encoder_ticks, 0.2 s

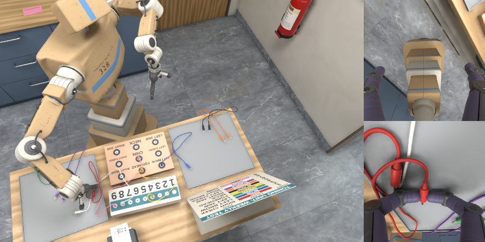R joints -2 95 -34 81 -66 26 -126, 155 -586 4, -14 30 -95, -90 -43 0, 6, tips 0 -13 128, 0 10 128. L joints 118 -14 -103 78 -76 29 -87, 347 -18 187, 0 0 -100, 0 -100 0, 126, tips 0 75 146, 0 -74 147. Torso joints 532. Base. Camera 655 -784 1310, -10 47 -88, 96 26 3
2027,3130,1662,2964,1301,2348,609,6,0,-13,128,0,10,128,3385,1885,878,2937,1184,2380,1060,126,0,75,146,0,-74,147,532,0,0,2048

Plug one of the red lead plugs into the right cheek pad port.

2026,3128,1663,2962,1300,2346,608,0,0,-1,122,0,-9,117,3386,1885,878,2937,1184,2380,1060,126,0,75,146,0,-74,147,532,0,0,2048
